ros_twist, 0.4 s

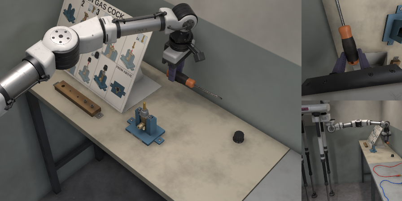R 935 -65 113, -1 9 -100, -99 -13 -1, 33. Base. Camera 106 -751 1025, 52 50 -69, 69 -72 -1

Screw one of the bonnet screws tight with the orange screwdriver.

twist: {linear: {x: 0.000, y: 0.000, z: 0.035}, angular: {x: 0.00, y: 0.00, z: 0.00}}
gripper: {position: 0.000}
cmd_vel: {linear: {x: 0.000, y: 0.000}, angular: {z: 0.000}}
